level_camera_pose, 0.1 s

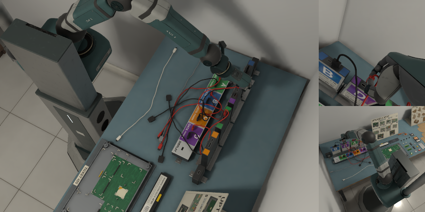R 219 1247 695, 7 99 12, 88 0 -48, 0, tips 17 35 107, 19 53 110, 7 45 63. Base. Camera 1431, -7 89 45, 100 7 0
R555812424507599512588500452000t500500500i500500500m500500500 B500500500

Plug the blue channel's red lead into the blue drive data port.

R555804424507599512588500452000t503523484i506478481m500500501
